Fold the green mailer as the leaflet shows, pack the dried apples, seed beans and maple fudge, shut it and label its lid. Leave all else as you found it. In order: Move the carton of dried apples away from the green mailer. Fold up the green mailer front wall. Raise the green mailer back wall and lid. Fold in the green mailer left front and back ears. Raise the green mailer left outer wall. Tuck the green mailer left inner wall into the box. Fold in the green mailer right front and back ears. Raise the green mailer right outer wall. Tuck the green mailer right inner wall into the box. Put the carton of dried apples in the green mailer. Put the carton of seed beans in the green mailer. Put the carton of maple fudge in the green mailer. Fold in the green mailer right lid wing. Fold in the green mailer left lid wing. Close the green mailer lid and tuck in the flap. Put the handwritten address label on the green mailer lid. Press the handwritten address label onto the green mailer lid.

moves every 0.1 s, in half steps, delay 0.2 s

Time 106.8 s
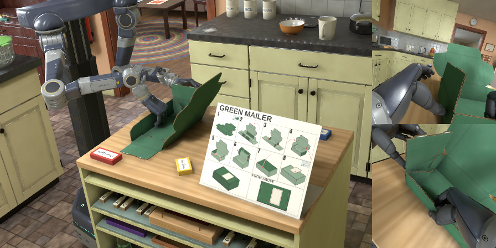C528 R448719678484596524595521478000t518541623i521555624m503550623r489545619l473553609e356668649 L485706701509545411411544513096t512517621i521400626m504400625r487399622l473403606e397707797

L509506495496506520500t517508496
L511506498498504518500t517503499
L514504498498504518500t514495502
L517504501498504518500t511490504
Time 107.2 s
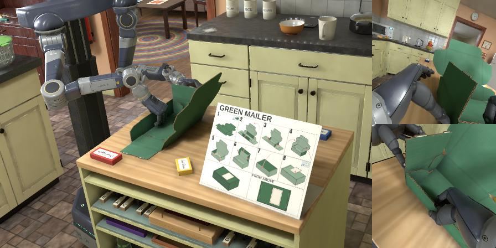C528 R448719678484596525595521478000t518541623i521555624m503550623r489545619l473553609e356668649 L487707700498545410408534519096t519528616i521399626m504399625r487398622l473403606e402708796

L518506499498504518500t509490504
L521506502499504517500t505487505
L522504504499504517500t502488504
L520504504499504517500t498489503
